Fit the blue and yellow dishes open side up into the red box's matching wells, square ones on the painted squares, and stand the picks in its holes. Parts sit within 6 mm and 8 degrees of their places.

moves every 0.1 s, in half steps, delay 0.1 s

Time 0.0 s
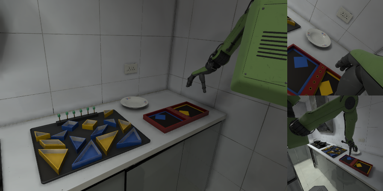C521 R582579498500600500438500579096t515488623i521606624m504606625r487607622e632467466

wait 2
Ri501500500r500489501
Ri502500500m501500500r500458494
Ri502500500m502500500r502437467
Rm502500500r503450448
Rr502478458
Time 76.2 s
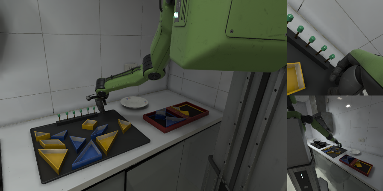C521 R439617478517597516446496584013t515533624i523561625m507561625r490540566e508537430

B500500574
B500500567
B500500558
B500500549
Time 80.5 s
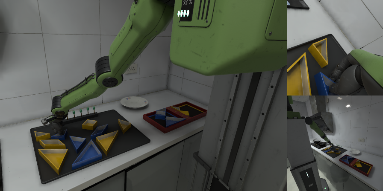C521 R403630441515598513424503565000t515540624i524553625m506555625r490540559e472538404

R499500498
Rr500501499
hold
hold
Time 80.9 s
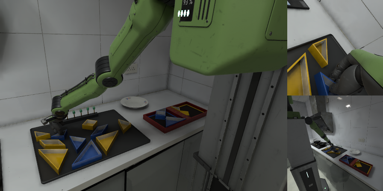C521 R403630441515598513424503565000t515540624i524553626m506555625r490542557e472538404

R500496500r500501499
R500492500
R500484500503500501500
R502476499504500503500
R502466499504500504500
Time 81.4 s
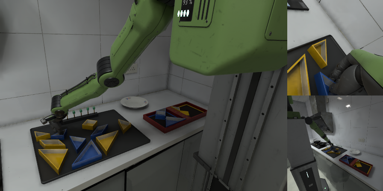C521 R403628441515598514424502565000t515540625i524553626m506555625r490543556e476539407

R504456498507498505500
R506448499509490504500
R513446500512480505500
R530460498511466504500
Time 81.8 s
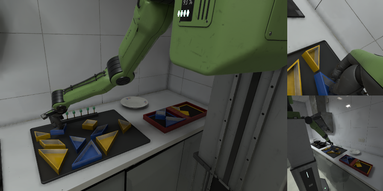C521 R404618441511597521421496561000t515540625i524553626m506555625r490543556e486537417

R547476496512454501500
R566490489508448498500
R579500483502448495500
R592508478498448492500
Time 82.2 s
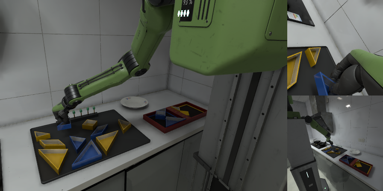C521 R414613441502596529406492532000t515540624i524553626m506555625r490543556e501529431

R602510476494448487500
R608510475492450484500
R611508476491450482500
R607502477492450479500
